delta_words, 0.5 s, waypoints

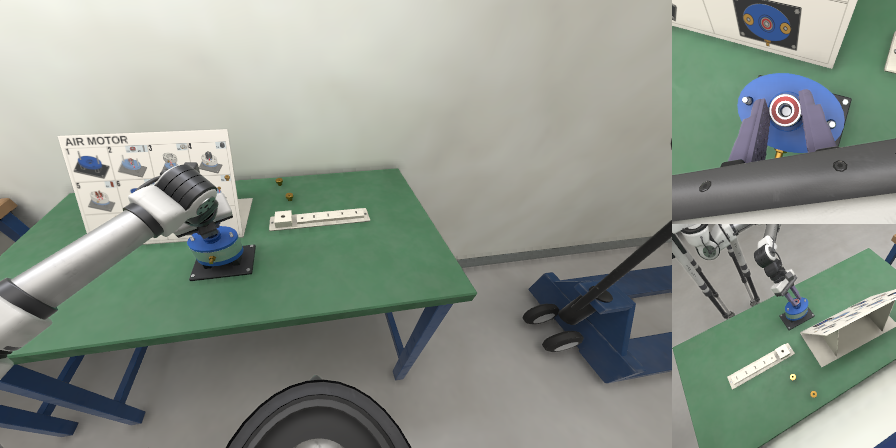R -309 402 419, -35 80 48, 82 1 57, 29. Camera 545, 0 69 73, 100 0 0

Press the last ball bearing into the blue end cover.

R left 1 down 5 tipaway 0 close 28
